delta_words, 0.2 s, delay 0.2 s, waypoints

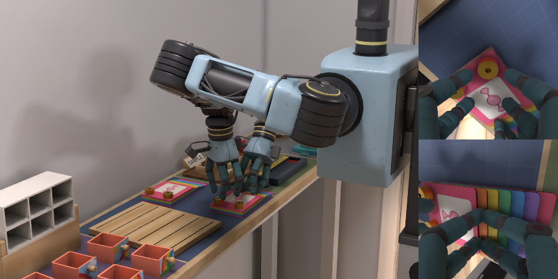R 97 614 1594, -27 84 -46, 42 54 73, 0, tips 19 -10 131, 19 1 126, -19 -2 126, -19 -15 130. L 34 584 1521, 7 100 3, -39 0 92, 32, tips 19 24 131, 19 -24 131, -19 -24 131, -19 24 131. Base. Camera 1455, 0 29 96, 100 1 0

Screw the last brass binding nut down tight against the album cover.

R down 8 tipaway 1 tipright 1t500505498i500502501m500503502r500508497 L left 14 away 10 ccw 61 close 1t500500500i500499500m500500500r500500500 B500500500
